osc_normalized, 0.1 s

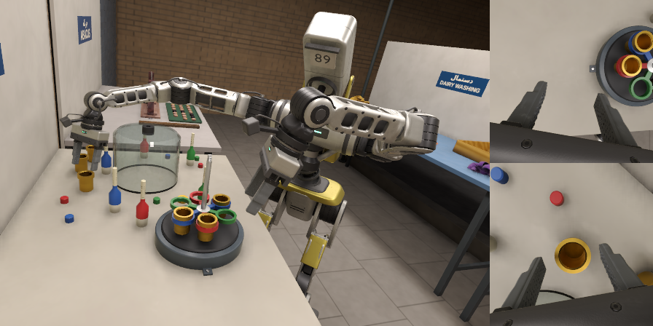R 476 -617 98, 26 3 -97, 12 -99 0, 68. L 578 28 277, 17 -30 -94, -87 -50 0, 60. Base. Camera 1072 220 571, -84 -38 -39, -46 87 16

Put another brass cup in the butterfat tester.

[0.000, 0.000, -0.019, 0.000, 0.000, 0.000, -0.24, 0.000, 0.000, 0.000, 0.000, 0.000, 0.000, -0.10, 0.000, 0.000, 0.000]
